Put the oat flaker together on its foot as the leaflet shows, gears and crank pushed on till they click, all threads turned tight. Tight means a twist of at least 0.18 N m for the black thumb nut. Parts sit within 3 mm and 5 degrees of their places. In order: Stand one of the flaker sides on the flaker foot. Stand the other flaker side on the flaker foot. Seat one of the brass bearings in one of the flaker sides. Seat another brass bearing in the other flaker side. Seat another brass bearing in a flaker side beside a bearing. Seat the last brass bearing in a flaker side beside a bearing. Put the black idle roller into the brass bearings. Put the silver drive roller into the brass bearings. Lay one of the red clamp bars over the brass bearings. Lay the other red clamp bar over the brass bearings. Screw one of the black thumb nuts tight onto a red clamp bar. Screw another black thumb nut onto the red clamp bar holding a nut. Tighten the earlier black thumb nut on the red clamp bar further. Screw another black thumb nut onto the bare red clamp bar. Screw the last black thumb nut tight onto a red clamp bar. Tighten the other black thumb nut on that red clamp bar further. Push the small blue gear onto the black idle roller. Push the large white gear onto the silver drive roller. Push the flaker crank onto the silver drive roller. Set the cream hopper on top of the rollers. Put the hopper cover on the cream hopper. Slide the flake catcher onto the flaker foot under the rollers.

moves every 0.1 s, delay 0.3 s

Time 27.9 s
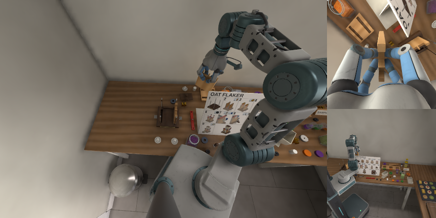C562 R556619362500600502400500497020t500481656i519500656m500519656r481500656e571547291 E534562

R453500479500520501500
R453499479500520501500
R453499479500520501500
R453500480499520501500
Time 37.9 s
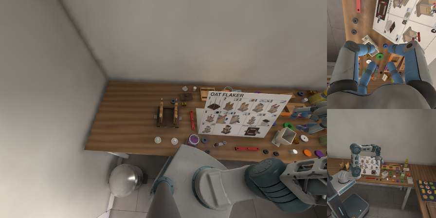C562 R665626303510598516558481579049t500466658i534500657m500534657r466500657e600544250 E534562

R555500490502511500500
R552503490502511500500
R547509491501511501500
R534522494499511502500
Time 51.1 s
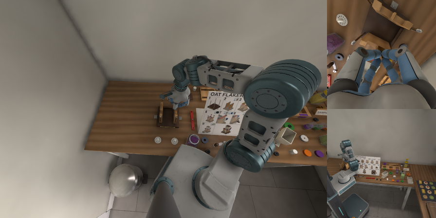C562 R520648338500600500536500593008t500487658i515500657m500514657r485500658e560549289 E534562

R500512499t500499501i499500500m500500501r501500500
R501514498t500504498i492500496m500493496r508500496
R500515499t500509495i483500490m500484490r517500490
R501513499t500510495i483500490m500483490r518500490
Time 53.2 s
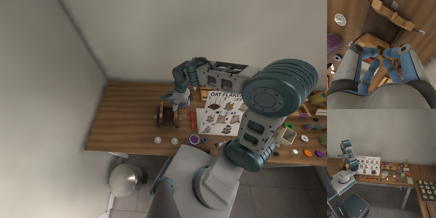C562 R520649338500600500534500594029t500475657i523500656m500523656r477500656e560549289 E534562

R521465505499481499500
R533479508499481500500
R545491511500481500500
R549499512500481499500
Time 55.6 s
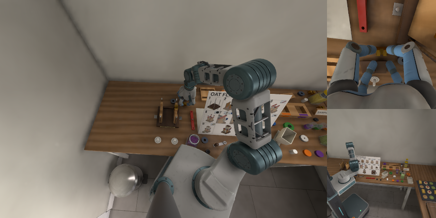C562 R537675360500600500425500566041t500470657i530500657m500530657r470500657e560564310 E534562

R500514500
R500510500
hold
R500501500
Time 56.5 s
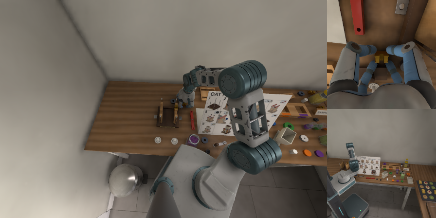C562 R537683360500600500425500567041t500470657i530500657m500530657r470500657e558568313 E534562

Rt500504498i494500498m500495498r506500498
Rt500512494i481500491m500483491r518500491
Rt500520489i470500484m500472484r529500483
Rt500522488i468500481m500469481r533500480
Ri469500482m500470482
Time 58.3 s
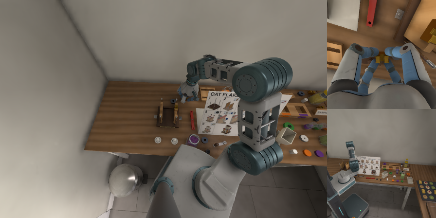C562 R537662360496600501412496548026t500478657i524500657m500523657r476500657e564558304 E534562

R493465497501481503500
R483476492501481502500
R474486486502481502500
R466493482502481503500
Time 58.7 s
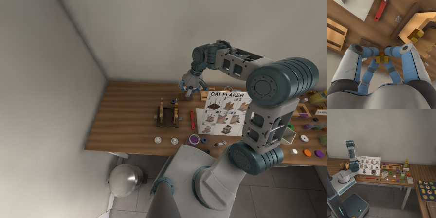C562 R536643360492600501402492521026t500478657i524500657m500523657r476500657e568553298 E534562

R463498480502481503500
R461500480503481503500
R461500479503482503500
R462500479502482503500
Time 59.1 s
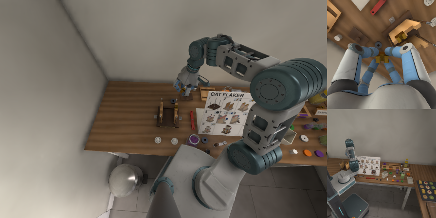C562 R526636355488599501401488492026t500478657i524500657m500523657r476500657e567551294 E534562

R463501480502481503500
R469509484503481502500
R477517487503482502500
R487525493503485503500e494509504
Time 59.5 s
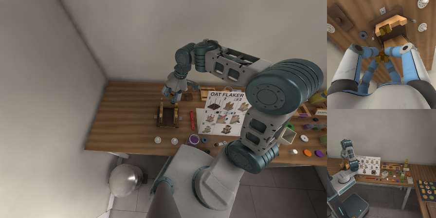C562 R510636346484599501407485465026t500478657i524500657m500523657r476500657e562550292 E534562

R495529497502488503500
R500524499501493502500
R500515500
R500507500
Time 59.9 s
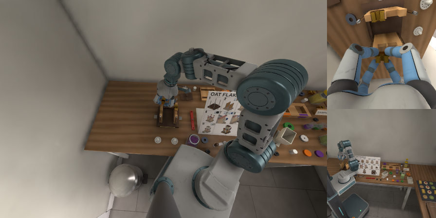C562 R499643340481598501420485442026t500478657i524500657m500523657r476500657e558551292 E534562

R501502500501500500500
hold
hold
R498500500
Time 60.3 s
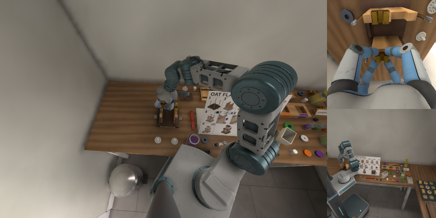C562 R499650340479598500424484437026t500478657i524500657m500523657r476500657e557554294 E534562

R497501500t500519490m499471482r533499479
R496502500m499471482
R497502501m499471482
R497503501m499471483r532499480
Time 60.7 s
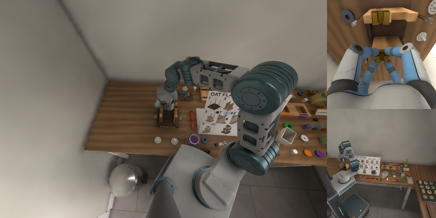C562 R499651340479598501424484436026t500478657i524500657m500523657r476500657e556554294 E534562

R497504500m499471483r532499480
R497504500500500495500m499471483r532499480
R497503500500500489500m499471483r532499480
R496502500500500486500m498471483r532499480
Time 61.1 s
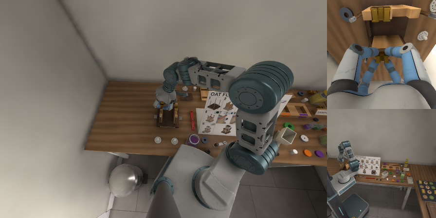C562 R497652340479598501424485436026t500478657i525500657m500522656r476500657e555554295 E534562

R497502500499500487500m498471483r533499480
R499502499499501492500m498471483r533499480
Ri470499483m498471483r533499480
Ri470499483m498471483r533499480
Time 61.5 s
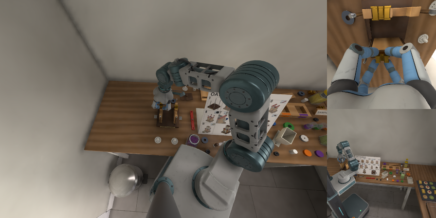C562 R496653340492600501423494436026t500478657i525500657m500522657r476500657e549555296 E534562

Ri470499483m498471483r533499480
Rt500515493i477499488m499477488r525499486
R500500500t500505498i492500497m500492497r509500496
R500499500t500499500i501500500m500501500r499500500
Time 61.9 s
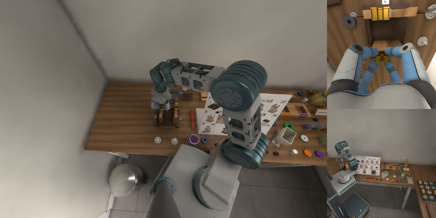C562 R496653340499600500422499437026t500477657i525500657m500522656r476500657e545556297 E534562

Rt500497500i503500500m500503500r497500500
R500499500t500495500i505500500m500504500r496500500
R500495500
R500491500m500503500r498500500
R500488499500500499500
R500487498
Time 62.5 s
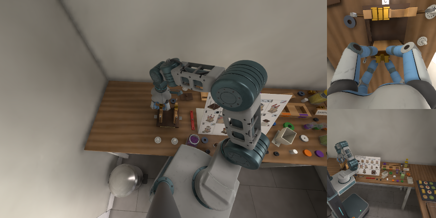C562 R496653340499600500422499437035t500473657i529500657m500527657r472500657e545556297 E534562

R500491499t500499500i499500500m500501500r499500500
Rm500501500r498500500
Rt500498500i500500501m500502500
Ri501500500
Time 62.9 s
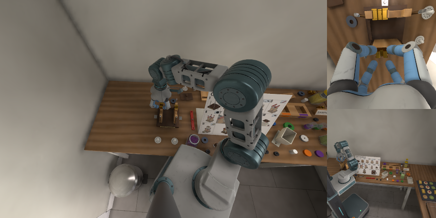C562 R496648340500600500422500437039t500471657i531500657m500529657r471500658e546555296 E534562

R500500499500502500500t500505500i495500500m500494500r506500500
R500500500500514500500t500511500i487500500m500489500r512500500
R500500500500528500500t500511500i488500500m500489500r512500500
R500500500500534500500t500511500i488500500m500488500r513500500
R500500500500533500500t500503499i494500498m500495498r506500498
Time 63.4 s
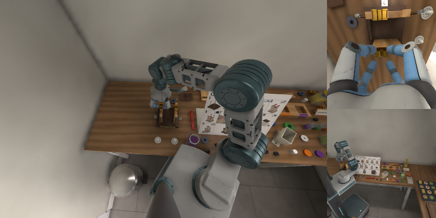C562 R496648340500600500422500438040t500470657i530500658m500530657r470500658e546555296 E534562

R500500500500521500500t500514493i478500488m500479489r522500488
Rt500504500i496500500m500496500r504500500
Rt500500502m500500502
R500501500t500500503m500501503
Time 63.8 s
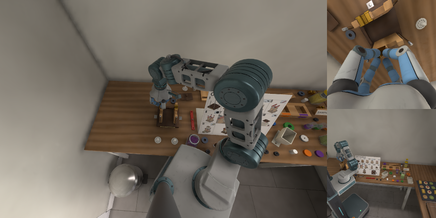C562 R496648340500600500403500477014t500483657i516500657m500516657r484500658e546554296 E534562

R500506500t500507496i489500494m500489494r511500494
R501510500t500519488i472500481m500472481r528500481
R501513499t500502499i497500498m500497498r504500498
R500515500t500505498i493500497m500492496r508500496
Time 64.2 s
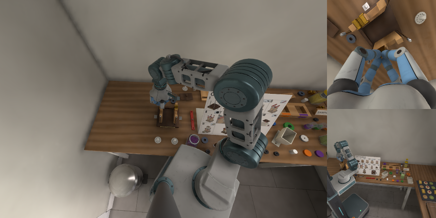C562 R496648340500600500401500484009t500486657i512500657m500514657r488500657e546554296 E534562

R500515500t500510495i485500491m500483490r516500490
R501514500t500516491i477500485m500475484r524500484
R501514500
R501514500i478500486m500477485r523500485
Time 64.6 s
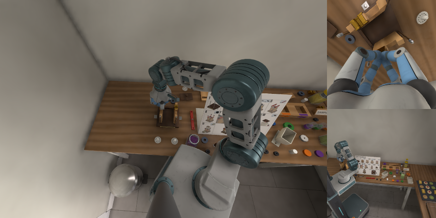C562 R496651340500600500401500484004t500489656i509500655m500512656r490500656e545555297 E534562

Rt500514492r522500486
R501514500i479500487m500478486
Rt500513493i481500488m500479487r520500487
Rt500509496i485500492m500484491r515500492
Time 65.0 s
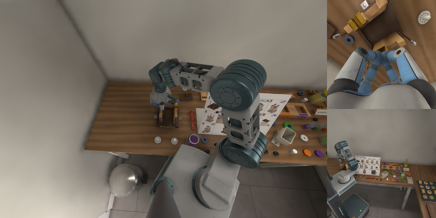C562 R496653341499600501401499484002t500490655i508500655m500511656r492500655e544556298 E534562

Rt500506498i491500496m500490495r510500495
Rt500502500i496500499m500495498r504500499
R501513500
R501509500t500503499r505500498
R501503499t500504499i494500497m500492496r507500497
R503494496t500505498i493500496m500490495r508500496
R506483491t500506497i491500495m500489494r509500495
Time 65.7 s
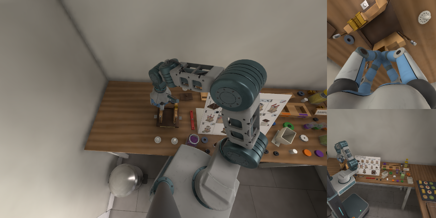C562 R496653341499600501401500484004t500489656i509500655m500512657r491500656e544556298 E534562

R511477479t500507496i490500494m500488493r511500494
R516479468t500508496i489500494m500487493r512500493
R518484465i488500493m500486492r513500492
R517489469t500509495i487500493m500485492r514500492
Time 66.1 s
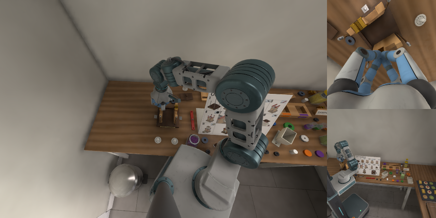C562 R498648337500600500401500484004t500489656i509500656m500512657r491500656e547554295 E534562

R511493480m500486492r513500492
R505496490i488500493
Rt500503499i496500498m500494497r505500498
Rt500501500i499500500m500498499r501500500
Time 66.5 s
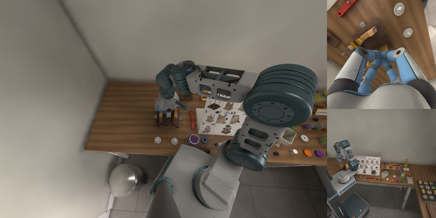C562 R505642324499600501401500484004t500489656i509500656m500511656r491500656e557548285 E534562

Rt500501500
R500500500t500499501i503500502m500500501r497500501
Ri502500501
Rm500499500 B497500500
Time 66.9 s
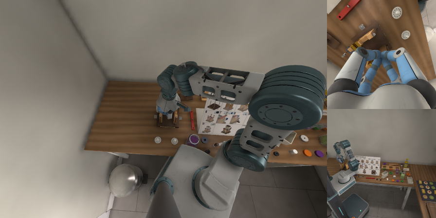C562 R505642322500600500401500484006t500488657i510500656m500513657r490500657e558547283 E534562

B489500498
Rt500502500r501500500 B479500496
Rr501500500 B470500494
B462500493
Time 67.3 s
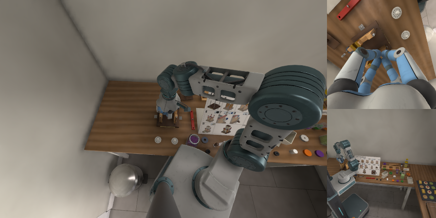C562 R505642322500600500401500484008t500486658i512500658m500513658r487500658e558547283 E534562

Rt500501499 B454500491
B447501490
B516500503
hold
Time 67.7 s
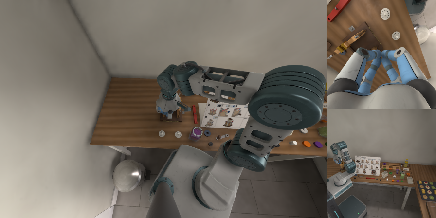C562 R505642322500600500401500484007t500487658i512500658m500513658r488500658e559547285 E534562

hold
hold
hold
hold
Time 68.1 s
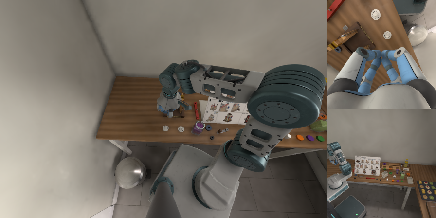C560 R510640330501600502401501483007t500487658i512500658m500513658r488500658e567549295 E534562

hold
hold
hold
hold
